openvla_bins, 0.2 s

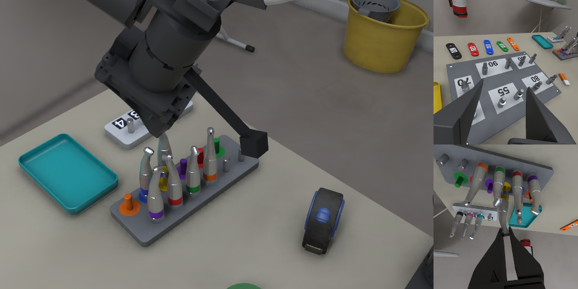R -71 -22 598, -44 36 82, -42 73 -54, 12. L -330 301 245, -21 -30 93, 97 -18 16, 75. Camera 528, 2 -72 -69

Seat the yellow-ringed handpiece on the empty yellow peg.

128 131 131 128 128 128 7 128 128 128 128 128 128 255
